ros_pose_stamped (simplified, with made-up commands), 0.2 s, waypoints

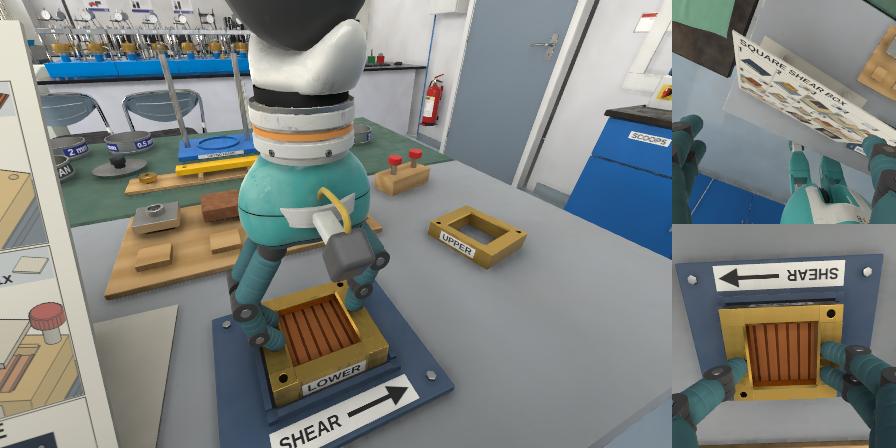R 305 -175 54, 0 0 -100, 38 92 0, 60, tips 0 -40 146, 12 38 147, -12 38 147. L 504 206 425, 0 0 -100, 0 -100 0, 126, tips 0 75 145, 12 -74 147, -12 -74 147. Base. Head -46 33. Camera 170 -64 257, 58 -60 -54, -72 -70 0
right_pose: {position: {x: 0.3046, y: -0.1750, z: 0.0537}, orientation: {x: -0.196, y: -0.981, z: -0.001, w: 0.000}}
right_gripper: {position: 0.0604}
right_thumb: {thumb_x: 0.0000, thumb_y: -0.0396, thumb_z: 0.1457}
right_index: {index_x: 0.0115, index_y: 0.0381, index_z: 0.1466}
right_middle: {middle_x: -0.0115, middle_y: 0.0378, middle_z: 0.1465}
left_pose: {position: {x: 0.5040, y: 0.2056, z: 0.4249}, orientation: {x: 1.000, y: 0.001, z: 0.001, w: 0.000}}
left_gripper: {position: 0.1261}
left_thumb: {thumb_x: 0.0000, thumb_y: 0.0751, thumb_z: 0.1454}
left_index: {index_x: 0.0115, index_y: -0.0740, index_z: 0.1466}
left_middle: {middle_x: -0.0115, middle_y: -0.0740, middle_z: 0.1466}
base: {forward: 0.0000, left: 0.0000, turn_left: 0.000}
head: {pan: -0.801, tilt: 0.575}

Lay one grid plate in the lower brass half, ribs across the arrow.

right_pose: {position: {x: 0.3048, y: -0.1750, z: 0.0536}, orientation: {x: -0.196, y: -0.981, z: 0.000, w: 0.000}}
right_gripper: {position: 0.0657}
right_thumb: {thumb_x: 0.0000, thumb_y: -0.0413, thumb_z: 0.1457}
right_index: {index_x: 0.0115, index_y: 0.0406, index_z: 0.1466}
right_middle: {middle_x: -0.0115, middle_y: 0.0406, middle_z: 0.1465}
left_pose: {position: {x: 0.5040, y: 0.2057, z: 0.4251}, orientation: {x: 1.000, y: 0.001, z: 0.002, w: 0.000}}
base: {forward: -0.0002, left: -0.0001, turn_left: 0.000}
